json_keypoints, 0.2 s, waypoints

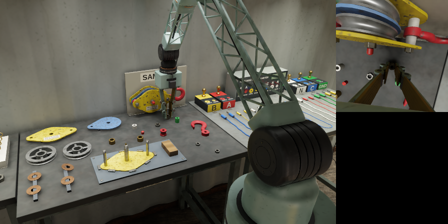R -39 -833 32, 0 0 -100, -100 0 0, 21. Camera 520 376 694, -38 -82 -44, -91 42 1
{"arm": {"points": [-38.4, -833.4, 151.8, -18.0, -833.4, 31.8, -59.1, -833.5, 31.8]}}

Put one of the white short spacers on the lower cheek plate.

{"arm": {"points": [-37.0, -831.9, 174.8, -21.9, -832.0, 54.8, -52.4, -832.0, 54.8]}}
